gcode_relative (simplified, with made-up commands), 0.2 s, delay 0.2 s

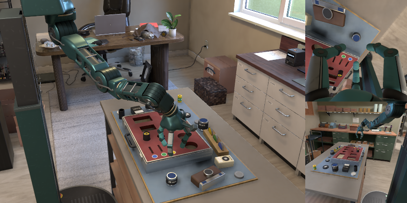R 397 -524 192, 0 0 -100, -100 2 0, 60, tips 0 -38 153, 34 19 152, -33 19 153. Base. Camera 15 -1437 885, 28 85 -45, 95 -32 -1

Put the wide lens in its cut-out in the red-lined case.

G91 G1 X0.3 Y-0.1 Z-18.6 A0.0 B0.0 C0.0 S60.5
